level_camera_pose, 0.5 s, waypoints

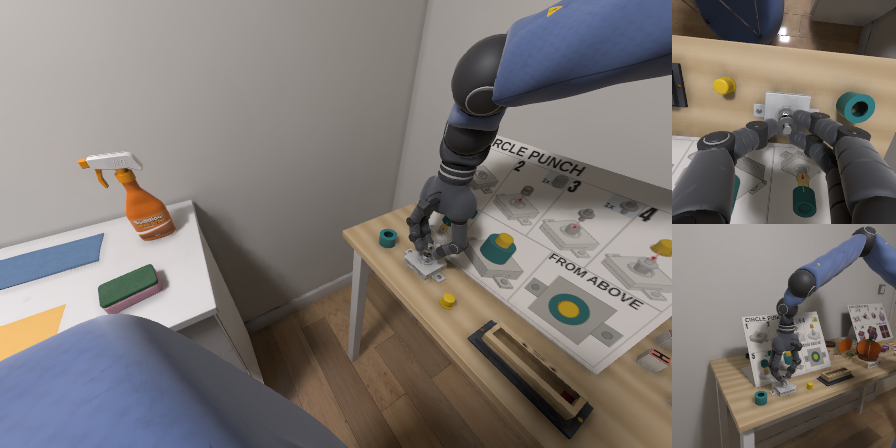R 219 399 409, 0 100 0, -53 0 85, 15, tips 0 -19 176, 15 20 178, -15 18 178. Base. Camera 1286, 0 63 78, 100 0 0
R555600352500600500447500585015t500500500i500500500m500500500 B500500500

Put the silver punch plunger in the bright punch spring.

R555603352500600500447500585000t500507498i500493498m500496499
